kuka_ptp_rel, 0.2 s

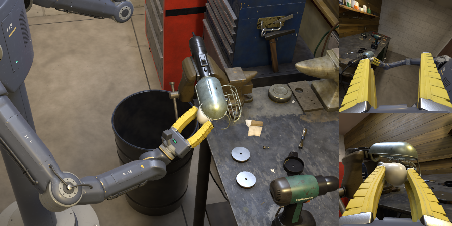R joints 45 30 -75 79 -105 -52 19, 719 -67 98, 65 59 48, 73 -65 -21, 49. L joints 47 32 31 139 -107 113 1, 373 252 466, 41 -91 -7, -82 -40 41, 110. Camera 722 -1293 1279, -7 72 -69, 99 11 2

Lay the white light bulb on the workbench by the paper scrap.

R: PTP_REL {A1 -3.47, A2 4.72, A3 3.39, A4 7.87, A5 7.30, A6 8.01, A7 -9.31}
R: GRIP(42.6)
